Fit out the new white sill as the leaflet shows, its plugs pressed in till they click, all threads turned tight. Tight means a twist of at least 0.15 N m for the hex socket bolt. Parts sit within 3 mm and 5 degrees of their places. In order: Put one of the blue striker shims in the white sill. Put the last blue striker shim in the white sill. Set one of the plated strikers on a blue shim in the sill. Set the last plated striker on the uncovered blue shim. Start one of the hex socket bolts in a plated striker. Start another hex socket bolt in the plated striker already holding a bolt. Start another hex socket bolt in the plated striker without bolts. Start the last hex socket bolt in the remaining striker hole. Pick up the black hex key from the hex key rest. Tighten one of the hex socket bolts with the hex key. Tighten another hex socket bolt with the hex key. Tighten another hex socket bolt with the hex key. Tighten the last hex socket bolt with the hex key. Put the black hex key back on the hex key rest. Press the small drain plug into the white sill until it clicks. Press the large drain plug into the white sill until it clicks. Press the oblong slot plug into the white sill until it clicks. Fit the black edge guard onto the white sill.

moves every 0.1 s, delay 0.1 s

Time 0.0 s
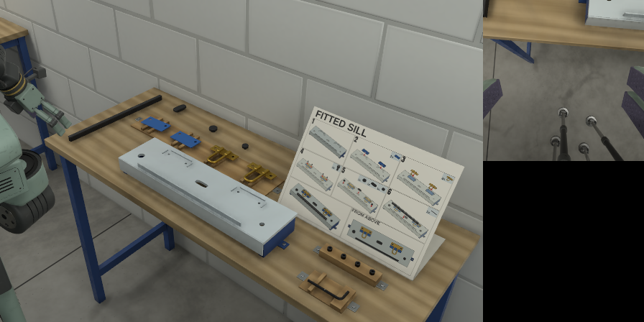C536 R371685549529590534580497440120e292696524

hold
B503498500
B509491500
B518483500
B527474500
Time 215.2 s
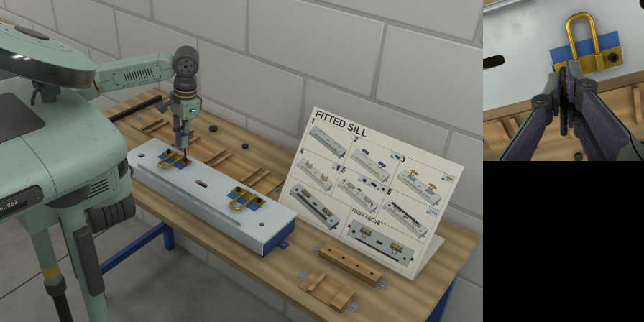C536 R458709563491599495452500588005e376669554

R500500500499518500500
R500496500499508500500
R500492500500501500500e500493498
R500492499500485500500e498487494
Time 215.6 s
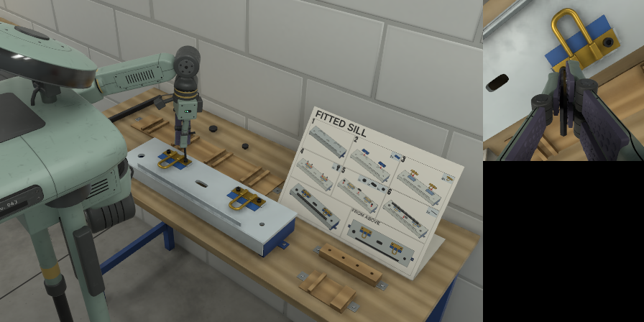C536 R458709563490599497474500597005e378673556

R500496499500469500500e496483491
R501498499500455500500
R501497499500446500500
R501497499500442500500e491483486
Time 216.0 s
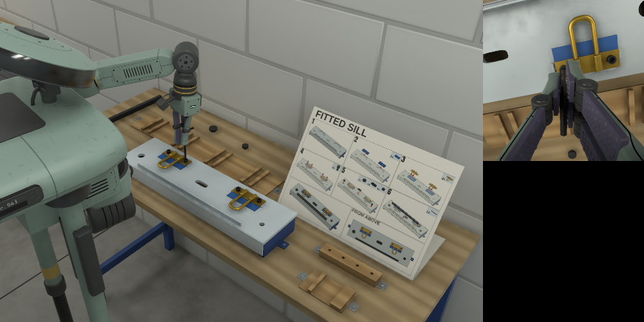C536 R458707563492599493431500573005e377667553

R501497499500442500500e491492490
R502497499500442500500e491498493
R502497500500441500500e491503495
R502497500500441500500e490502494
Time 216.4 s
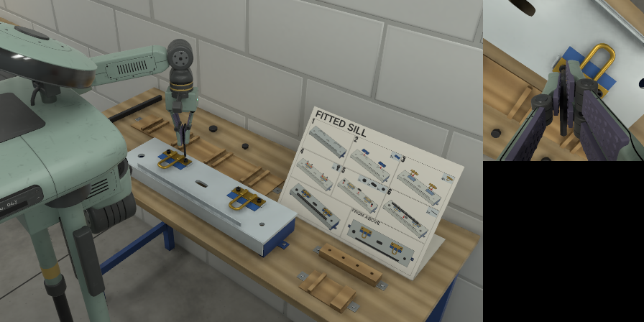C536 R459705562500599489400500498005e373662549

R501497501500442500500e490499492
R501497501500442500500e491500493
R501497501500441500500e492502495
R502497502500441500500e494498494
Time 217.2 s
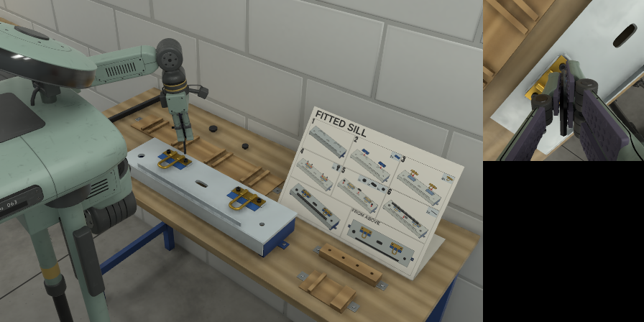C536 R460703563510599501513500401005e367662544

R499497501500441500500e504496501
R498497501500441501500e506498504
R498497501500440500500e508501507
R499498501500440500500e510501508
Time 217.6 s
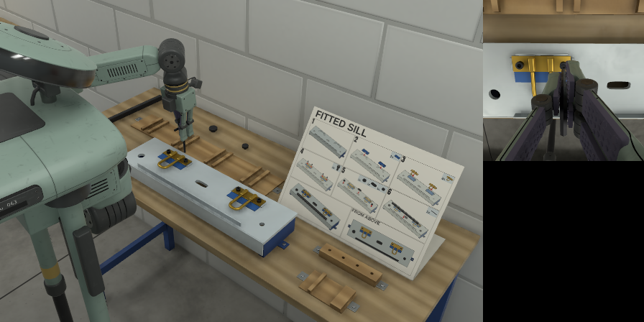C536 R459702564506599509582500443005e368662545

R499497501500440500500e511497506
R498497500500440501500e511495505
R498497500500442500500e511497506
R498498500500448500500e509499506
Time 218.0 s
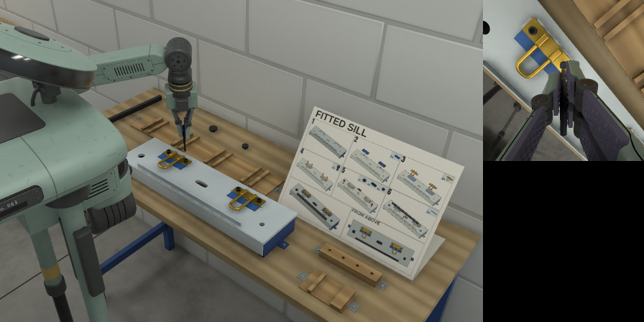C536 R459701564497599510597500524005e372661548

R499498499500456500500e508499505
R500498499500469500500e505498503
R500499499500482500500
R500500500500492500500
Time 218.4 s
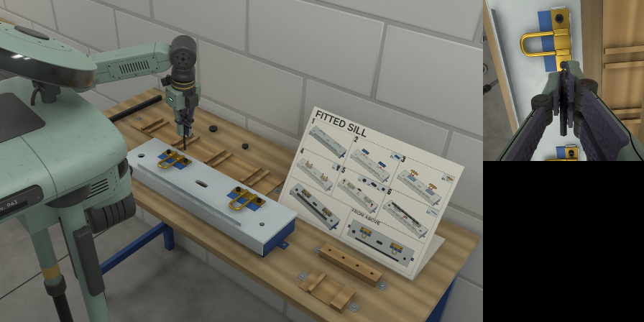C536 R458700564492599507570500571005e376661550

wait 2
R500499500500500500500
R500501500
R500507500
R500515500
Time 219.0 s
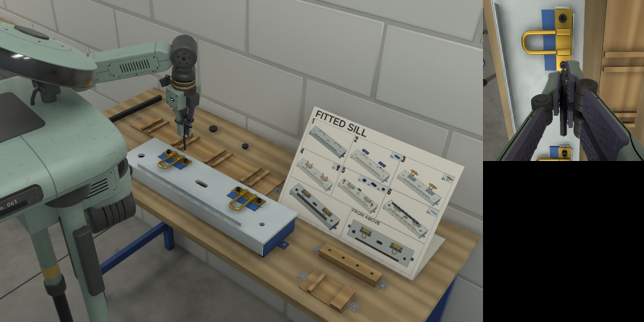C536 R458700564492599507567500575005e376660549

R499518500500501500500
R499518500
R500515500
R500511499
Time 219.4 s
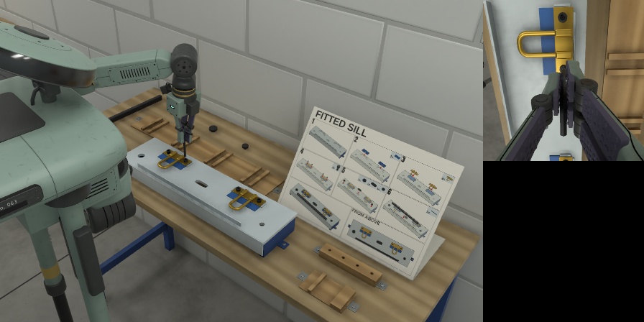C536 R458707564492599507567500574005e375662550

hold
R500502500
hold
hold
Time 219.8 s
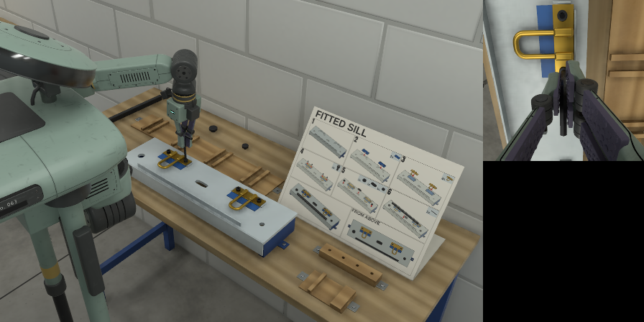C536 R458709564492599507567500574005e374664550

R500500500500515500500
R501500501500532500500
R501500501500546500500e495515503
R502500500500554500500e493514501
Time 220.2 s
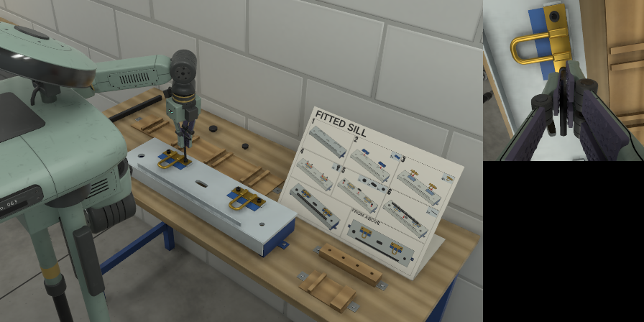C536 R458709564494599509581500558005e374666551

R502500500500557500500e490506496
R502500500499559500500e490507496
R502500499499559500500e491507496
R502500499500559500500e492507497
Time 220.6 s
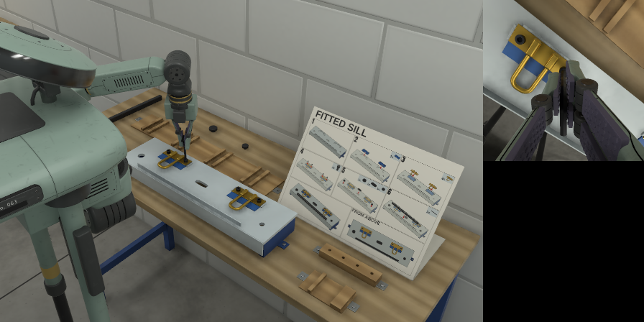C536 R459710564502599511599500483005e370670551

R502500498500560500500e493509499
R501500498499559499500e495508499
R501500498499559500500e497509501
R500500498500559500500e499505501
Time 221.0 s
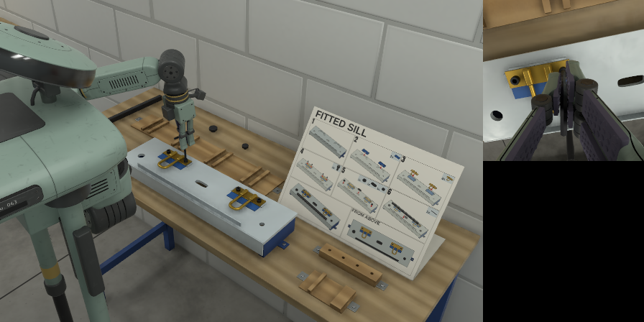C536 R460710564509599506553500415005e368673550

R500500498500559500500e501500501
R500500498499558500500e502499502
R499500498500559500500e505499503
R499500498500558500500e507495503
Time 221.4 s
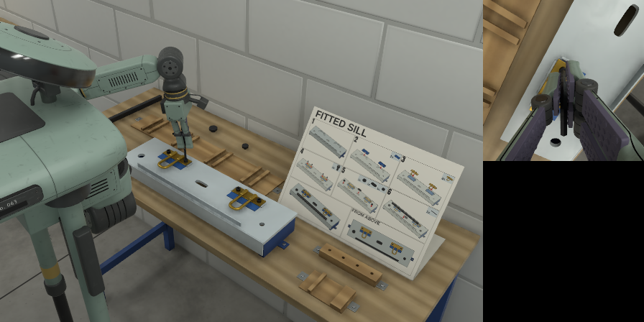C536 R460710563510599497471500404005e368674550

R499500498500560500500e507493503
R499500499500559500500e507490502
R498500499500560500500e508491502
R498500499499558500500e508493503
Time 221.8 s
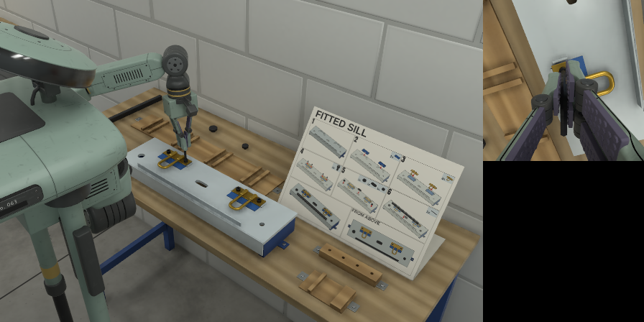C536 R459710562504599490409500458005e371672552

R498500500499558500500e509496505
R498500500500559500500e508494503
R498500500500559500500e507494502
R499500501500558500500e508496503
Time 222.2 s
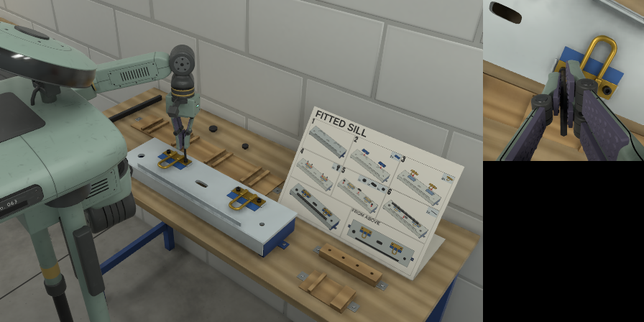C536 R458710563496599490408500539005e374669553

R499500501499553500500
R499500501499544500500e505512508
R499500501500530500500
R500499500500518500500
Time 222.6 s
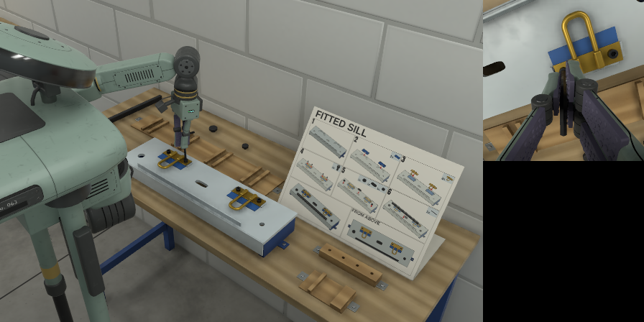C536 R458710563490599495453500588005e377671555

R500496500500508500500
R500492500499500500500
R500492499500485500500
R500496499500469500500e495484491
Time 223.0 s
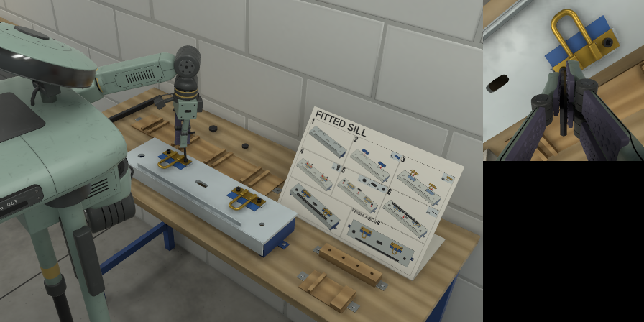C536 R458709563489599497474500597005e378672556

R501498499500455500500e493479487
R501497499500446500500
R501496499500442500500e491484487
R501497499500440500500e491492490
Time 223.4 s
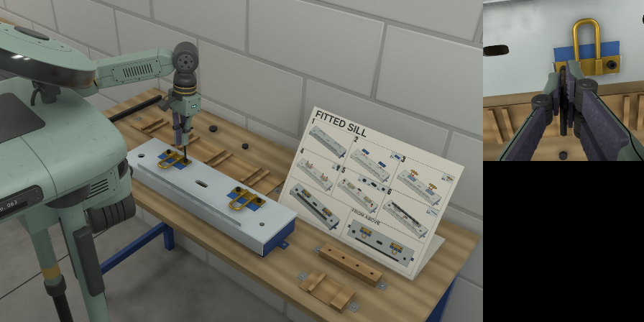C536 R458707563492599492425500566005e376664552

R502497500500440500500e490499493
R502497500500441500500e491503495
R502497500500441500500e490502494
R502497500500441500500e490498491
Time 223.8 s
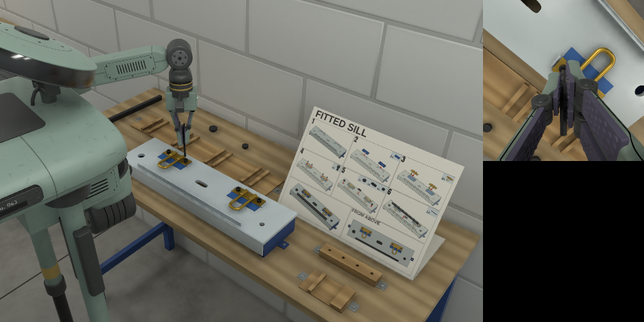C536 R459705562501599489401500488005e372662548

R502497501500442500500e491500493
R501497502500442500500e492502495
R501497502500442500500e493504497
R500497502500441500500e495499495
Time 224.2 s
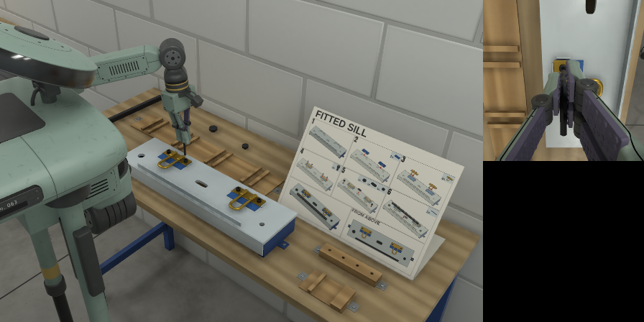C536 R460704563509599494443500418005e368663545

R500497502500440500500e497498496
R500497501500441500500e500499499
R500497501500441500500e503502503
R499498501500442501500e505500504
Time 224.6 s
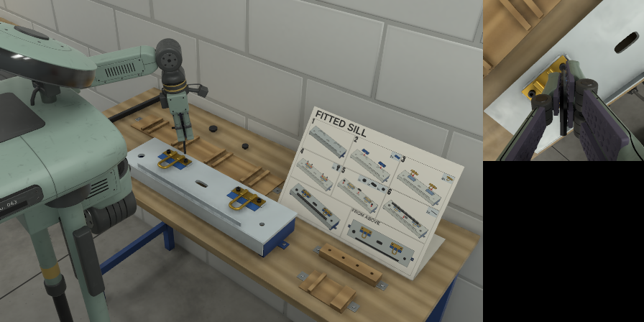C536 R460703563511599503524500403005e367662544

R499497502500441501500e507499505
R499497502500441500500e508498505
R499497501500440500500e509498506
R498497500500442500500e510497506
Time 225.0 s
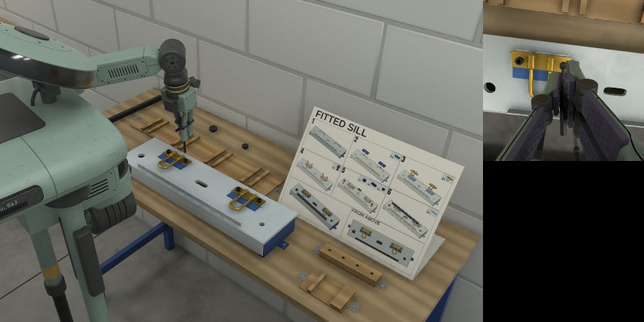C536 R459702564506599509583500444005e369662546

R498497500500440500500e511496506
R498497500500442500500e511496506
R498498500500448501500e510499507
R499498499500457501500e508501506
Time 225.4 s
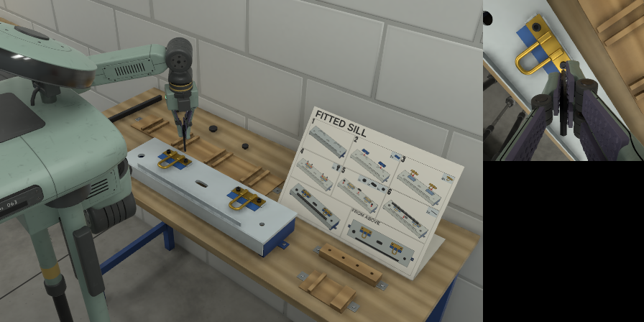C536 R459701564496599510594500534005e373661548

R500498499500470500500
R500499499500481500500e503502503
hold
R500500500500497500500
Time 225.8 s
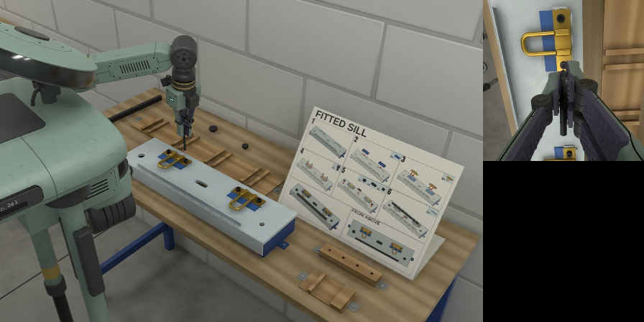C536 R458700564492599507569500573005e376661550

hold
hold
R500508501
R500516501500501500500
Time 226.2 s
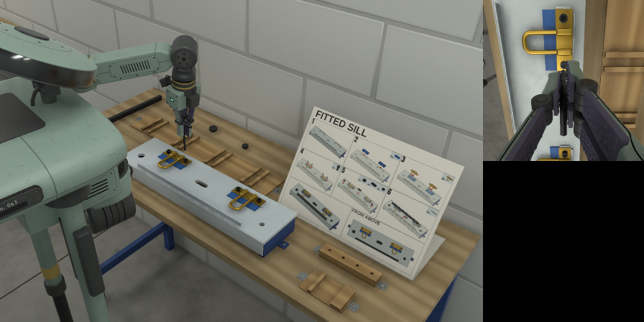C536 R458700564491599507567500575005e376661550

R499519501
R500518500
R500514500e498510504
R500512500e498508503
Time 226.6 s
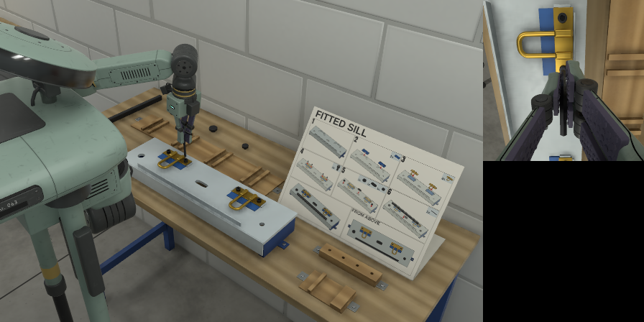C536 R458707564491599507567500574005e375664551

Re498504501
R500502500
hold
hold
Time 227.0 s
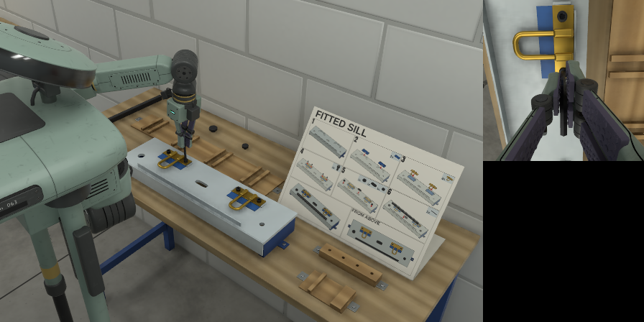C536 R458710564492599507567500574005e375666552

R501500500500514500500
R501500500501530500500e496504499
R502500500501543500500e494505498
R502500500500550500500e491504496
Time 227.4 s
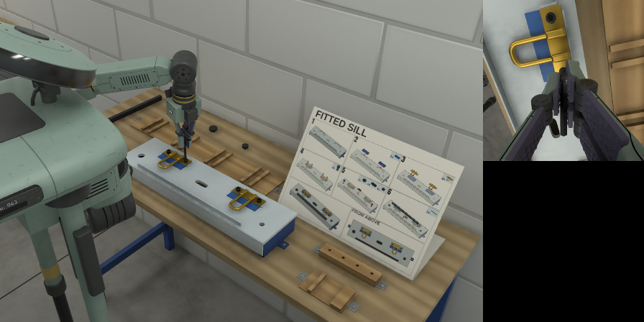C536 R458710564494599510585500553005e374667552

R502500500500554500500e490508497
R501500500500554500500e489508496
R501500500499554500500e490510497
R502500500499555500500e491509497
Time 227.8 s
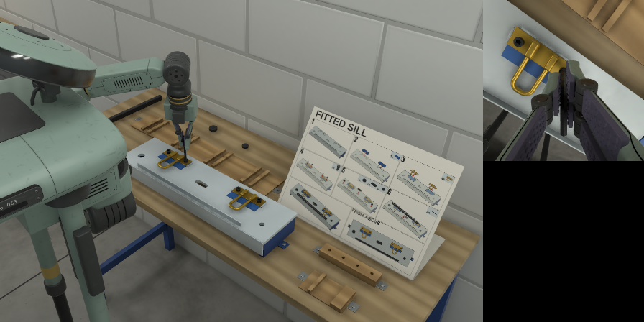C536 R459710564501599512599500489005e370670551

R501500499500554500500e493511499
R501500498500554500500e494509499
R501500499500550500500e496508500
R501500499500546500500e498503499
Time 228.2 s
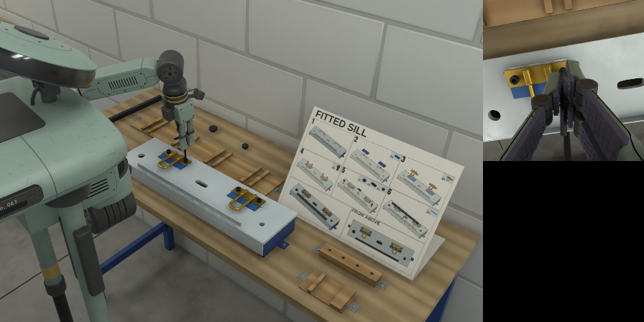C536 R460710564509599508563500423005e367674550

R501500499500540500500e498501499
R500500499500535500500
R500500499500530500500e501506503
R500500499500526500500e500496499
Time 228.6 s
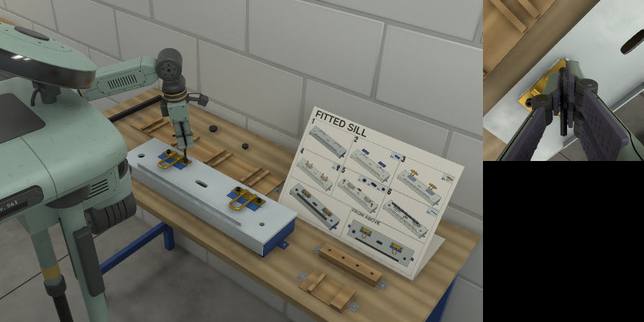C536 R460710563512599500504500400005e367676550

R500500499500524500500
R500500499500524500500e501502502
R500500499500524500500e501497500
R500500499500524500500e501494499
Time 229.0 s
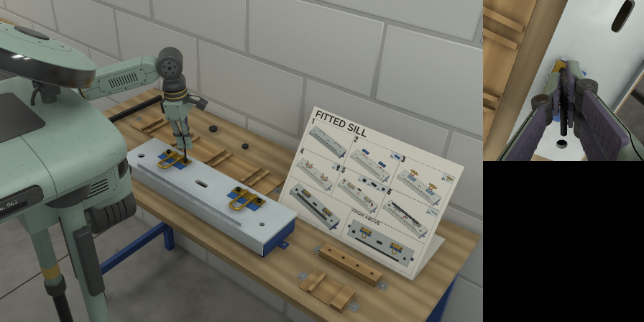C536 R460710563511599496469500405005e368676551

R500500499500525500500
R500500500500497500500e500500500
hold
hold
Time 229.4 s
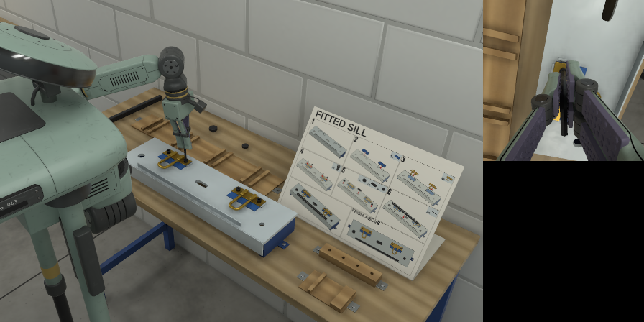C536 R460710563510599496459500409005e368675551

hold
hold
R500500500500511500500
R500500499500521500500e502501502
R500500499500521500500e501492498
